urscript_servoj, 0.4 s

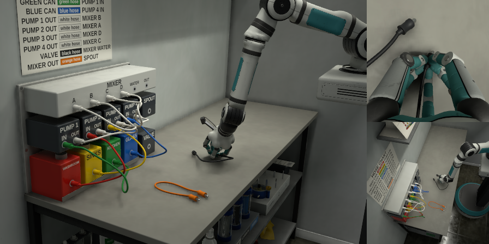R joints -36 64 103 95 -36 87, 546 171 26, 44 -41 -80, -82 -54 -18, 11, tips 0 -14 147, 13 -5 145, 8 10 146, -7 12 147, -13 -4 146. Torso joints 878. Base. Camera -110 1666 641, 45 -84 -29, -88 -48 3
servoj([-0.6281, 1.1205, 1.8013, 1.6637, -0.6338, 1.5114])
rq_move(238)
set_thumb([0.000, -0.014, 0.147])
set_index([0.013, -0.005, 0.145])
set_middle([0.008, 0.010, 0.146])
set_ring([-0.007, 0.012, 0.147])
set_little([-0.013, -0.004, 0.146])
set_torso([0.878])
set_base([0.000, 0.000, 0.0000])

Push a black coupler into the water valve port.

rq_move(231)
set_thumb([0.000, -0.022, 0.145])
set_index([0.020, -0.006, 0.144])
set_middle([0.012, 0.017, 0.145])
set_ring([-0.012, 0.017, 0.145])
set_little([-0.020, -0.007, 0.145])
set_base([0.000, 0.000, 0.0002])
